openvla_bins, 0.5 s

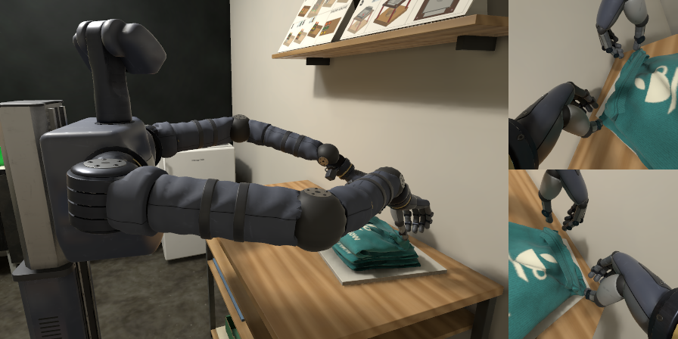R 406 163 863, 27 91 31, 66 -41 63, 22, tips 15 29 124, 21 66 125, 4 65 125, -13 66 121, -28 68 109. L 371 125 1024, 27 91 31, -90 13 41, 22, tips 15 -28 124, 21 -65 125, 4 -65 125, -13 -66 122, -28 -67 109. Base. Camera 1300, -1 -97 -26

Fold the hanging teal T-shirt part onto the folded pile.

116 107 123 126 117 120 58 128 128 128 128 128 128 128 128 128 128 128 128 128 128 128 115 109 116 132 141 128 59 128 128 128 128 128 128 128 128 128 128 128 128 128 128 128 128 128 128
